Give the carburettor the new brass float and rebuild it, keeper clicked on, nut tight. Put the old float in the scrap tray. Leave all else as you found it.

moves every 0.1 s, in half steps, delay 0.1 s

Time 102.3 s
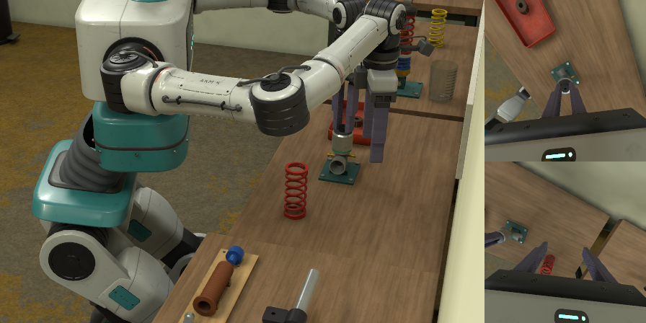C529 R564683596500600500500500400090e516634541 L558702654500600500572500431020e526645722

L500504500500612500500
L500504502500612500500
L500504502500610500500
L500504502500610500500
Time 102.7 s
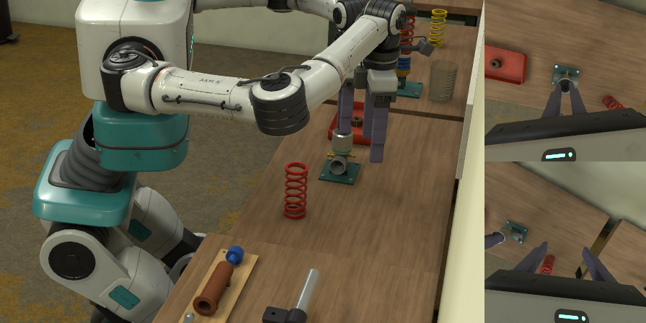C529 R564683596500600500500500400090e515634541 L558702654500600499497499400020e526644722

L500504502502610500500e500496500
L500504502502610500500
L499504504502612500500
L499504504502612500500
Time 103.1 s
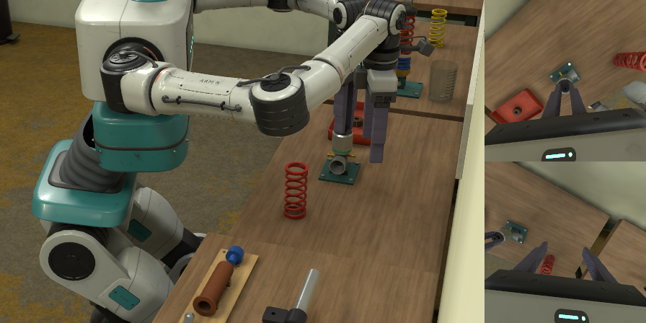C529 R564683596500600500500500400090e515634541 L558702654500600499424500435020e526644722

L499504504502610500500e500492502
L499504504500610500500
L501504504500610500500
L501504504502610498500
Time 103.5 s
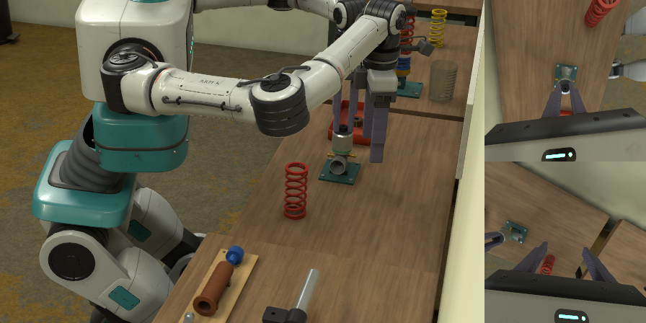C529 R564683596500600500500500400090e515634541 L558702654500600499401500513020e526643722

L501504504502610498500
L501504504500610500500e500498502
L501504504500610500500
L503504505500612498500
